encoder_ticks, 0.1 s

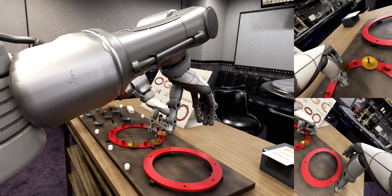R joints 59 89 -40 99 -91 69 -162, 602 -385 191, 0 0 -100, 98 17 0, 104, tips 9 -10 133, 25 112 135, 7 113 135, -11 113 131. L joints 87 32 -86 91 63 -48 62, 715 -87 30, -7 -12 -99, -87 50 0, 18, tips 16 -27 122, 17 -74 123, 7 -47 71, -11 -45 63. Torso joints 584. Camera 283 -794 376, 44 87 -24, 89 -45 3
2724,3060,1595,3172,1012,2831,200,104,9,-10,133,25,112,135,7,113,135,-11,113,131,3038,2413,1072,3081,2763,1502,2752,18,16,-27,122,17,-74,123,7,-47,71,-11,-45,63,584

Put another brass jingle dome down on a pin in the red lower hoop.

2724,3060,1595,3172,1012,2831,200,104,9,-10,133,25,112,135,7,113,135,-11,113,131,3042,2415,1075,3084,2767,1498,2752,27,15,-21,122,16,-81,123,7,-48,78,-11,-43,70,584
